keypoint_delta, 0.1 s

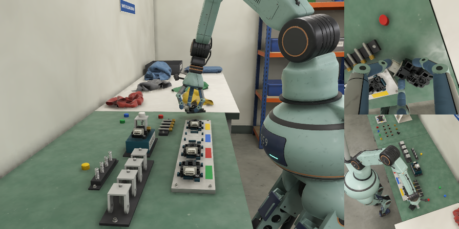R 66 315 1237, -20 97 -10, 87 22 43, 53, tips 0 -33 146, 30 18 146, -31 18 146. Base. Camera 364, 0 27 96, 100 2 0

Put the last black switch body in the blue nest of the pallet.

R498469469519503495487497494t500508498i488494497m512494496 B500500500
